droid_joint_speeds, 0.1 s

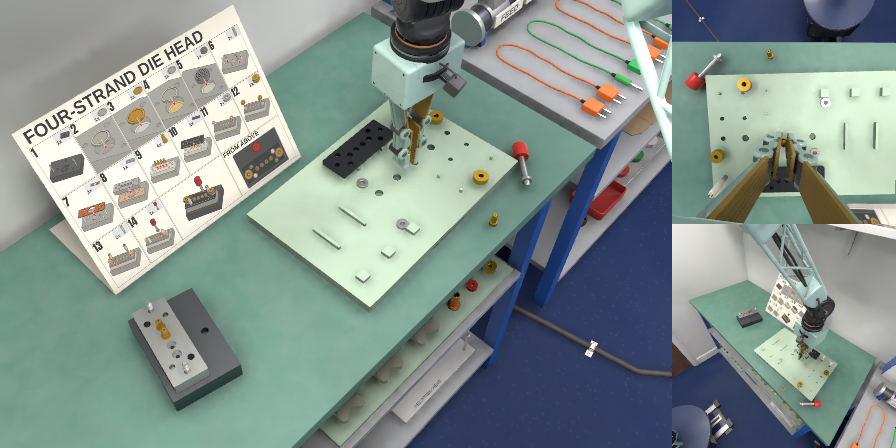R joints 25 51 89 0 39 -17, 826 -363 76, 1 0 -100, 13 99 0, 8. Torso joints 148. Camera 294 377 1041, 42 -44 -79, -72 -69 0

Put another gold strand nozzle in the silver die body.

[-0.26, -0.13, 0.24, 0.00, -0.12, 0.26, 1.00, 0.000]
